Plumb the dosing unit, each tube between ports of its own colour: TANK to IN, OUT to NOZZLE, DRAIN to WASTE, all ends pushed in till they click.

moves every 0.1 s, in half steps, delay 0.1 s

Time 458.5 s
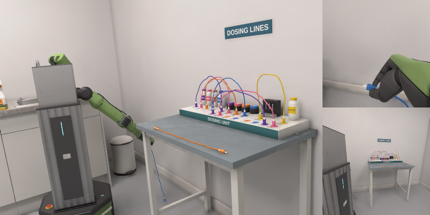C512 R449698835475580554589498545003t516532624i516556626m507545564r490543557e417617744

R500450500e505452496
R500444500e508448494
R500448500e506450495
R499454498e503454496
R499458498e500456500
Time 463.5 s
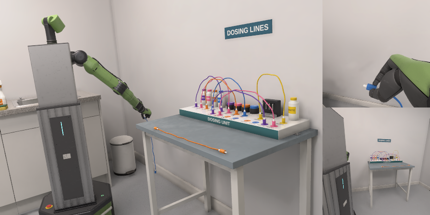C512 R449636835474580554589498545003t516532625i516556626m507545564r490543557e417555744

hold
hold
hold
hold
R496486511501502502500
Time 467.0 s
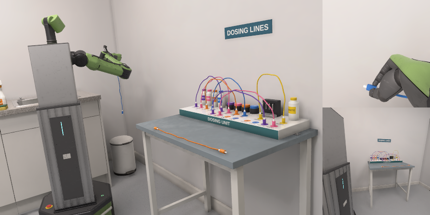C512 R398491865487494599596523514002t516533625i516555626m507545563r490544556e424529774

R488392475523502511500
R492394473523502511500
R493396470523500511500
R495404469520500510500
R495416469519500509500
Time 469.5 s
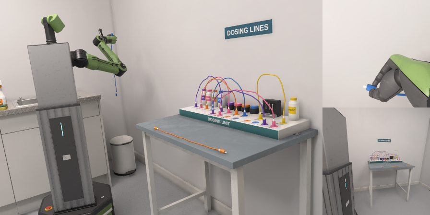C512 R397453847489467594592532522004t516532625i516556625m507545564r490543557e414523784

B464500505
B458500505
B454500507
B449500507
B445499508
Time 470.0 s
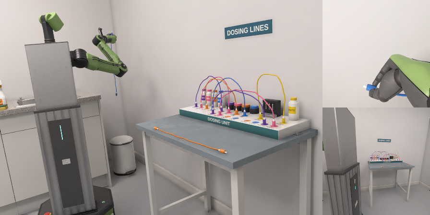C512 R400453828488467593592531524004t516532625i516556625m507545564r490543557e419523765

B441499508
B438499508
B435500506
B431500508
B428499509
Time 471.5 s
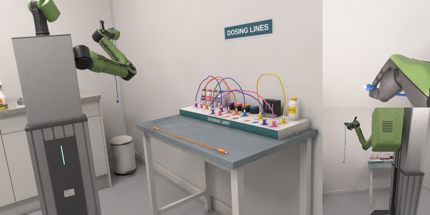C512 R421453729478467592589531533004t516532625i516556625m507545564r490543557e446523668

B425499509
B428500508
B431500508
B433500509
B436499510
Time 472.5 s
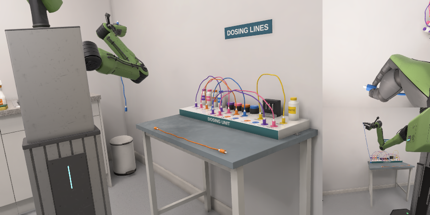C512 R439453672473467590587532538004t516531625i516556625m507545564r490543557e467523613

B462500505
B467500505
B473500504
B478500503
B484500502
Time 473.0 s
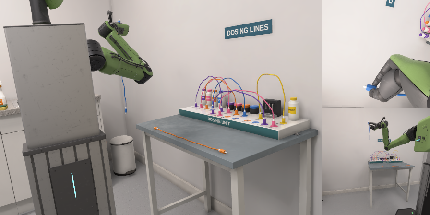C512 R444453658472466590587532539004t516531625i516556625m507545564r490543557e473523599

B489500502
B494500501
B498500497
B500500488
B501500476
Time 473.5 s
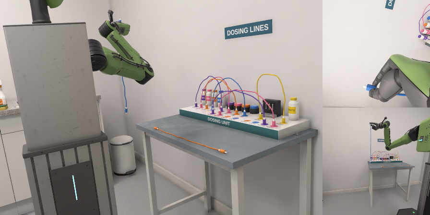C512 R446453655473467590587531538004t516531625i516556625m507545564r490543557e475523596

R502500500 B500500464
Rt502510497 B500500453
R503498497 B500500444
B500500436
B500500429
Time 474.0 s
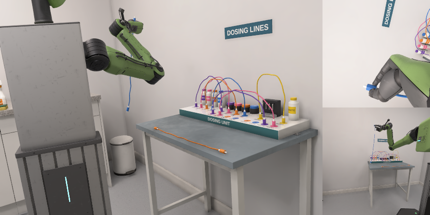C512 R473453645489467594592531522003t516532625i516556625m507545564r490543557e491523581

B500500423
R501500497 B500500419
B500500417
B500500416
R500500500500500500500 B500500417
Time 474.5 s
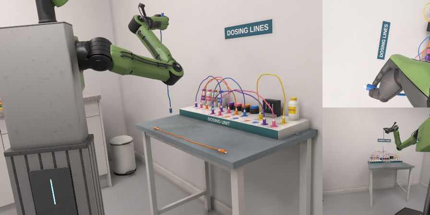C512 R513453617516466593595531495003t516532625i516556625m507545564r490543557e512523552

R500500500 B500500420
B500500425
B500500430
R497498500 B500500438
B500500447
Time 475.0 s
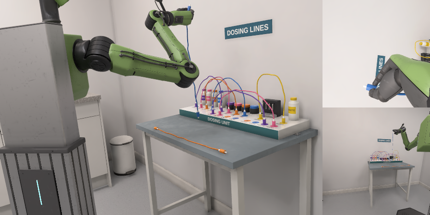C512 R541453584539466586590532471003t516532625i516556625m507545564r490543557e523523520

B500500457
R499500502 B500500468
B500500479
R498500503 B500500490
hold
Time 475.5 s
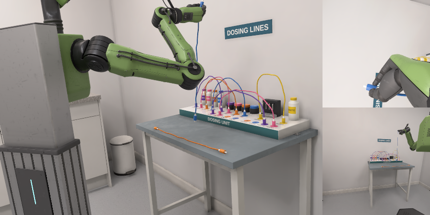C512 R549453568548467581587532462003t516532625i516556625m507545564r490543557e525523507

R498500504500500500500
hold
hold
hold
hold
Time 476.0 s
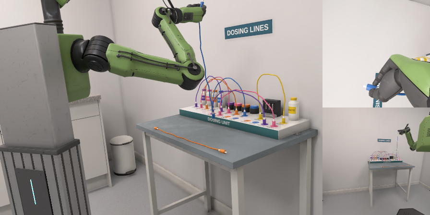C512 R549453569548467581587532462003t516532625i516556625m507545564r490543557e525524508

hold
hold
hold
R500514500493502501500t501509498
R501532503485504503500
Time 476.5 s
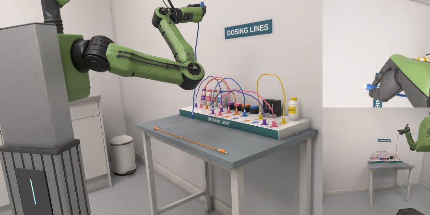C512 R549454569548468582587531461003t516532625i516556625m507545564r490543557e525524507

R503554504475506505500
R502568505466506504500
R502576508461504504500
R501576512461502504500i502491497
R495576522464496503500t501512497i502489496m500500499
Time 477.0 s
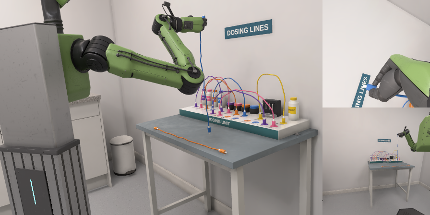C512 R550472571552493585584521450003t516532625i516556625m507545564r490543557e524528504

R488576535465490502500t501514496i502487495r500501499
R480574550468482501500t501512497i501489496
R472572564471476498500t501509498i501492497
R466570575477470497500
R464570580481468497500
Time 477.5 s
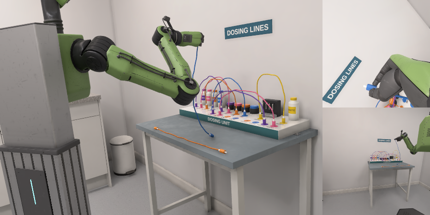C512 R544492584538517591592508461003t516532625i516555625m507545563r490544556e517541507

R462570579483468498500m500500501r500499501
R462574579483470498500t501511497i501491497
R463578578483472498500t501509497i501492497m499500500
R464580576483472498500t501511497i501491497m500500499r500500499
R465580574483474498500t501513496i502489496
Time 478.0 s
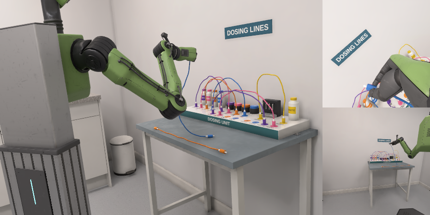C512 R534512604514530594599502485002t516533625i516555625m506545563r490543557e503555516

R462580575483476498500t501510497i502491497
R463580573483476498500t501511497i502489496
R463582573483478498500t501513496i502487495
R464582571483478498500t501515495i502486494
R463584569483480498500t502517495i503485494
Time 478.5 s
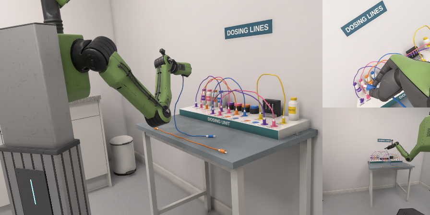C512 R524533623496544589600499505001t516533625i516554625m507545563r490543556e487564526

R464586567481480497500t502517494i503484493
R465588565480480496500
R467588562477480497500
R468592560476482498500
R469592558474480497500
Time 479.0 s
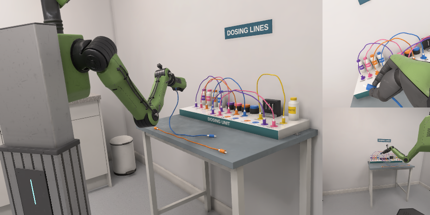C512 R515557639483561578597499523001t517533624i517554625m507545563r490543556e475565535

R470594559472480496500
R471594557472478496500
R473596554473478495500
R475596550475476491500
R477594547477476488500
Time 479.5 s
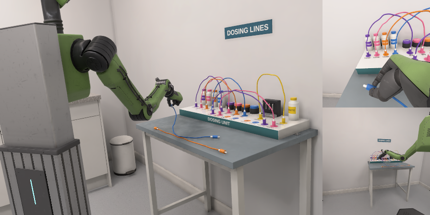C512 R507582653473578556591502541001t517533624i517554625m507545563r490543556e470559547

R481590535483478489500
R488580523491486491500
R494564511
R499542502
R501520498500500500500t501514496i502487495
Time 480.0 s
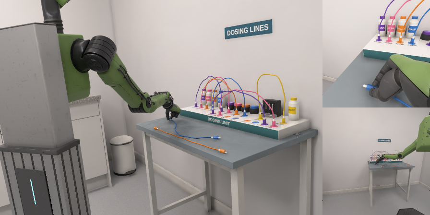C512 R504601658472584547586500551001t517533624i517554625m507545563r490543556e470553554

R501508498t501509497i501492497
Rt500508498
Rt500510497i501490496
Ri502490496
Rt500505499i500496499
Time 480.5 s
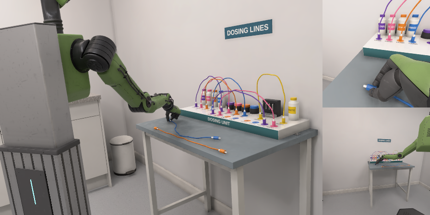C512 R504601658472584547586500551002t517533625i516554625m507545563r490543556e470553554

R502504496t500499500i500501500
Rt500498500i500502500
Rt500497500i500503500
R501496498t499496500i499504500
R503486499t499495499i499509500m500499504r500499504
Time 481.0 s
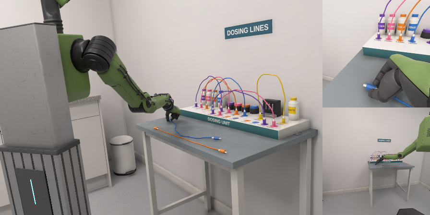C512 R504602658472584547586500551007t517529625i516558625m507545563r490543556e470553554

R511474483499502497500t498497499i499508500r500498506
R522466460497504496500t498500500i499505500m500499508r500498508
R521474461
R509486482501502498500r500499504
Rm499501503r500500503
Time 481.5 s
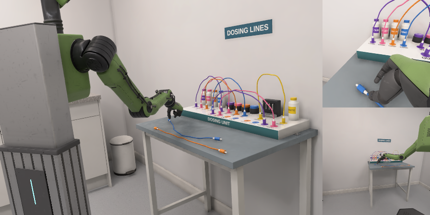C512 R508596652475585547587499549012t515528625i515565625m507543571r490540564e471558548

Rm499500502
R500500500m500500502
R509488482500500496500m500500502
R519474460500500491500
R530466428501502485500
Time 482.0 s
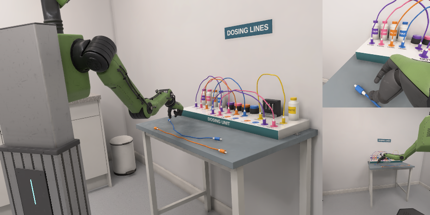C512 R510593648477585547587496549011t515528625i515565625m506543574r490540566e471561545

R538462400501502480500
R543476378502502476500
R542492371501502473500
R541504370501502473500
R541502370503500474500
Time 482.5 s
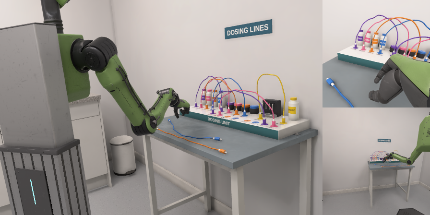C512 R521589619496587549585477547011t515528625i515565625m506543574r490540566e477572516

R539498369500500475500
R539492369499498477500
R540488376497498480500
R540490383495496484500
R535492405493494487500
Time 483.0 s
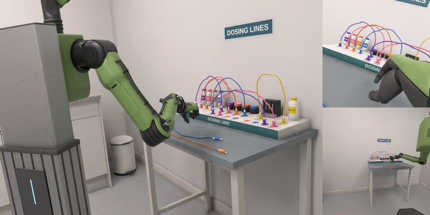C512 R532587586513587548578462549011t515528625i515565625m506543574r490540566e492565478

R526494430494492490500
R515496463
R506498485496498498500
hold
hold
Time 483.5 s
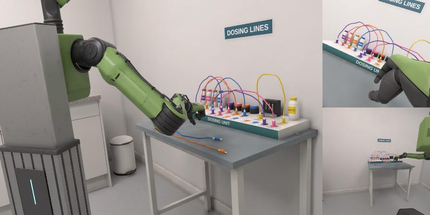C512 R536586576515588545574460553011t515528625i515565625m506543574r490540566e501554467

R500500500500500500500
hold
B500500502
B500500513
B499500531
R498500504 B498500550
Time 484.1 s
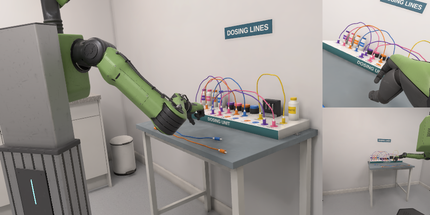C512 R533586581513588546573460556011t515528625i515565625m506543574r490540566e502554471

B498500563
R498500503 B498500568
B498500566
B498500558
B499500546
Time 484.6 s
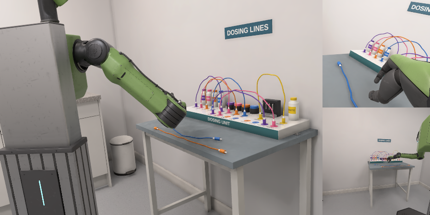C512 R509586608503588548558460571011t515528625i515565625m506543574r490540566e504555494

B499500528
hold
R503498497
hold
hold
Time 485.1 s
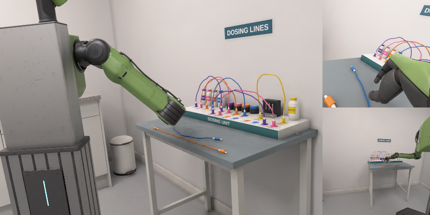C512 R504586613500588548555460573011t515528625i515565625m506543574r490540566e504554498

hold
R516502482490502493500
R535506461482506484500
R556508435469508474500
R571512415460510467500
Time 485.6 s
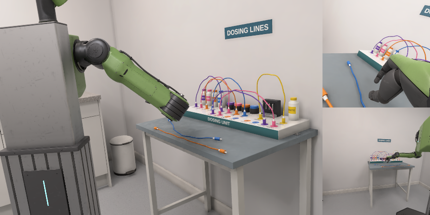C512 R511587605511592537553463576011t515528625i515565625m506543574r490540566e510547496

R578512405455512462500
R578514402455512462500
R578514402454512461500
R578512400454512461500
R580510398454514461500
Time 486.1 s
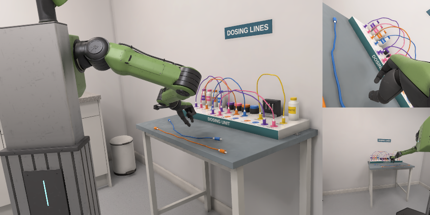C512 R532590579544590498551477583011t515528625i515565625m506543574r490540566e522523494

R578510397455514462500
R577508398455512465500
R570508408460510470500
R548524440473506487500
R525542471489502505500
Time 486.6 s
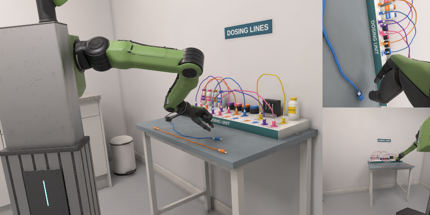C512 R551592556563569466554492584011t515528625i515565625m506543574r490540566e525512497

R506534492
R500514497
R499502501
R499500501500500500500
hold
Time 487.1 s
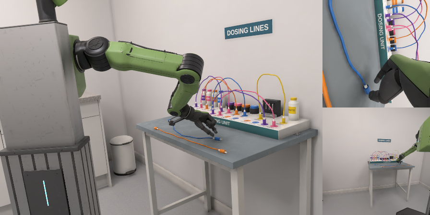C512 R552597554560572465555495584011t515528625i515565625m506543574r490540566e524517493

R501504499
R506518494500496506500
R509530492501494510500
R509530492500494508500
R504520496500498506500
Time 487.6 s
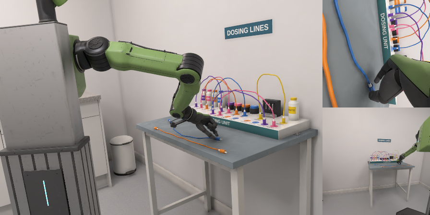C512 R553601553558574467552497585011t515528625i515565625m506543574r490540566e524517493

R501510499
hold
hold
Rt502505500i500497500
Rt502506500i501496500
hold
